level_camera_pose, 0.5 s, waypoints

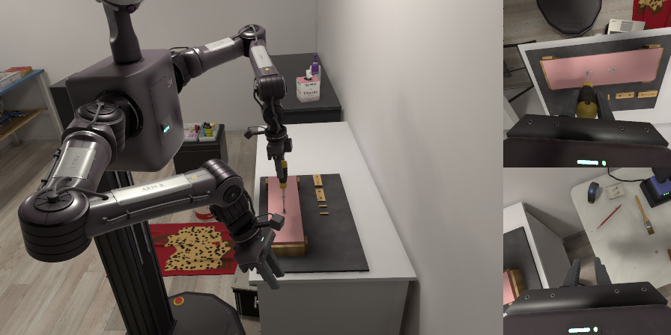R 8 640 609, 43 89 -15, -33 0 -94, 26. L 51 637 1069, 8 100 -2, 23 0 97, 31. Base. Camera 863, -4 50 87, 100 7 0
R502660402543589485467500406026 L513659517508600498523500597031 B500500500

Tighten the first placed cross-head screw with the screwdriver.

L513661517508600499523500597000
